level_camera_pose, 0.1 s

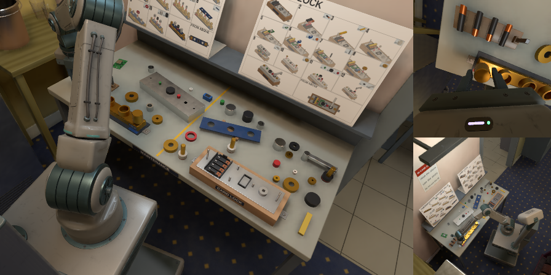R -399 678 843, 0 100 0, 99 0 -11, 44. Base. Camera 745, 8 75 66, 99 -11 0
R400669461500600500599500489044 B500500500

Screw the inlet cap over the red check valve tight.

R400669461500600500593500537044
